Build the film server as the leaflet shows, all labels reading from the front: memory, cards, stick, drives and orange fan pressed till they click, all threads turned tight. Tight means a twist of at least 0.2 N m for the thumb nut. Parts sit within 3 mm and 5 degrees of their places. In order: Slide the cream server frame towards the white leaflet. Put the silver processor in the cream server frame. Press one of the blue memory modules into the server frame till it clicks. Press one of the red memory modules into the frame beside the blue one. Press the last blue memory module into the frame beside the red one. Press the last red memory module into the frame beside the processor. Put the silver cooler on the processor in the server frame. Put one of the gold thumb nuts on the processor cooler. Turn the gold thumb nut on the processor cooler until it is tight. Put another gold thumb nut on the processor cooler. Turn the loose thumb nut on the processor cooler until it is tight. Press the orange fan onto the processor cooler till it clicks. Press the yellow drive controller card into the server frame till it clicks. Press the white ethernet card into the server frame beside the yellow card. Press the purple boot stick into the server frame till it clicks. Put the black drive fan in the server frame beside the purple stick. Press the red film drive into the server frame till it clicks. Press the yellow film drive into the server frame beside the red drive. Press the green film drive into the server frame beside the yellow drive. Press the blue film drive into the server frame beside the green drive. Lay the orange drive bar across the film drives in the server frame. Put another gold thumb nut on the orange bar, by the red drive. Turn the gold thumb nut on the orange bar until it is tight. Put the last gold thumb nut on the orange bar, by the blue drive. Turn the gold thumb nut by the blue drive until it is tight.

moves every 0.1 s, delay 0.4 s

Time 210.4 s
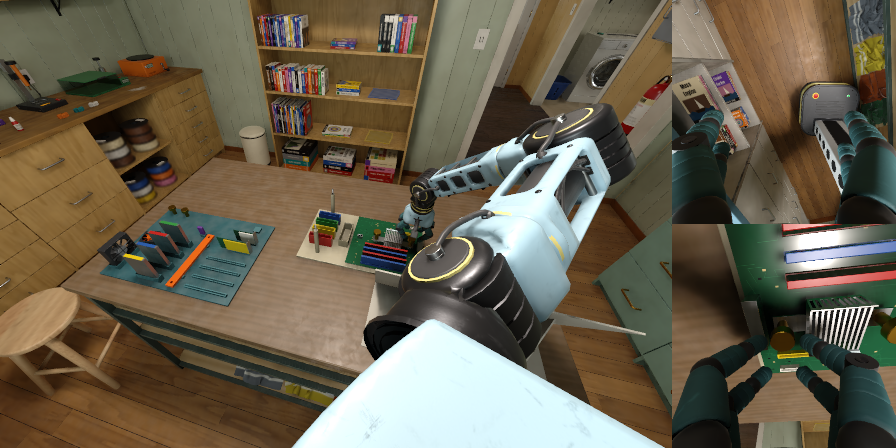C544 R563646391508597522406500533030t518477631i519523631m481521631r481479631e581542326 L399608192500600500558500582112t519566631i519434631m481434631r481566631e431556122 E445544

R493499496497433499500e504512498
R493499494498433498500e503512499
R494499493498433497500
R495498492499433497500
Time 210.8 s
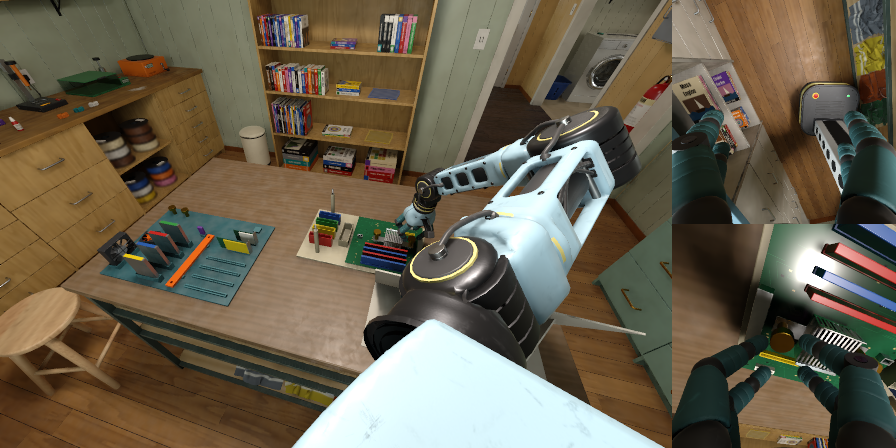C544 R560646390495598518404500471028t518478631i519522631m481522631r481478631e582544324 L399607192500600500558500582112t519566631i519434631m481434631r481566631e431556122 E445544

R497498491499433496500
R499498491500433496500
R500499491500433496500
R502499491501434497500e500506501
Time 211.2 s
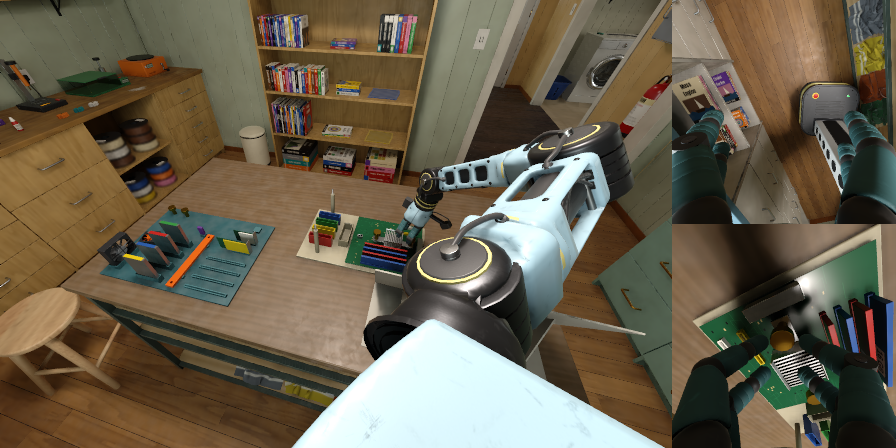C544 R558646388487599508452500412028t518478631i519522631m481522631r481478631e583548325 L399608192500600500558500582112t519566631i519434631m481434631r481566631e431556122 E445544

R503499491501437497500t500505500i500495500m500495500r500505500
R503499493501455498500
Rt500505500i500495500m500495500r500505500
Rt500505500i500495500m500495500r500505500
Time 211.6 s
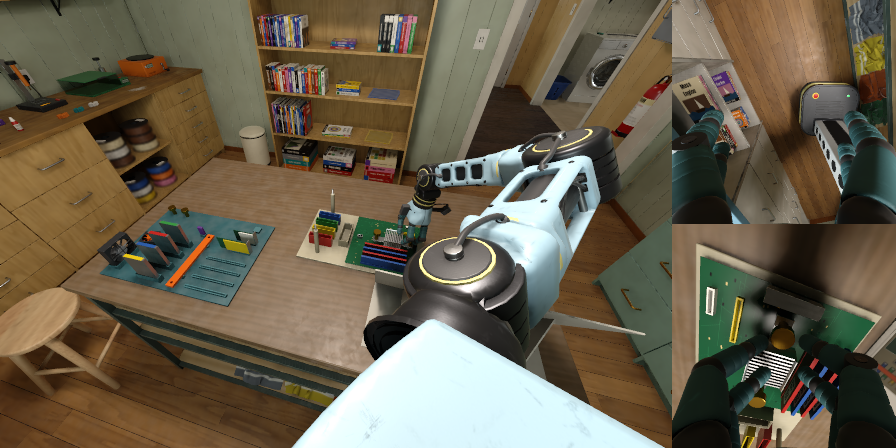C544 R557646385490599498527500404028t518478631i519522631m481522631r481478631e582549326 L399608192500600500558500582112t519566631i519434631m481434631r481566631e431556122 E445544

R500499499500498500500t500505500i500495500m500495500r500505500
Rt500503500i500495500m500495500r500505500
Rt500499500i500501500m500495500r500505500
Rm500495500r500505500
